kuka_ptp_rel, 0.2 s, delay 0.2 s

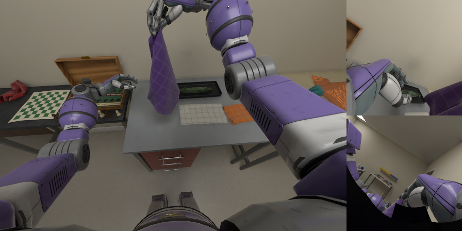R joints 77 6 -15 53 99 -98 -60, 507 14 1279, -13 63 -76, -16 75 64, 0, tips 15 48 124, 28 50 126, 7 52 126, -10 43 56. L joints 41 18 2 55 93 -69 -3, 563 154 1033, -7 -97 -22, -100 8 -1, 26, tips 15 -26 124, 24 -67 125, 6 -67 125, -10 -40 66. Torso joints 542. Base. Head -5 55. Camera 73 -6 1425, 57 -5 -82, -9 -100 0

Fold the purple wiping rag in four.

R: PTP_REL {A1 -0.52, A2 2.39, A3 -2.07, A4 5.23, A5 0.06, A6 5.48, A7 4.45}
L: PTP_REL {A1 -5.12, A2 -1.82, A3 3.13, A4 3.54, A5 2.92, A6 1.44, A7 -0.72}
